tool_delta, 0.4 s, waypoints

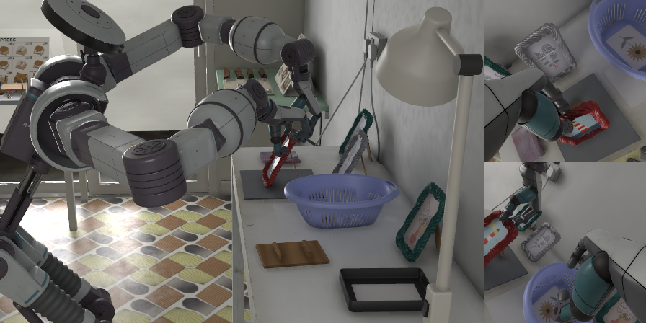R 151 610 1807, 27 95 18, 78 -32 53, 29, tips 24 24 133, 25 92 135, 9 55 92. L 160 647 2076, -52 86 -3, -85 -52 -5, 6, tips 22 -45 153, 30 -70 155, 6 -73 155. Base. Camera 827, 0 34 94, 100 0 0

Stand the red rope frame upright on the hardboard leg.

R500500500500500500499t500499500i500500500m500500500 L500500502500500500519t500511499i500487500m500490500 B500500500
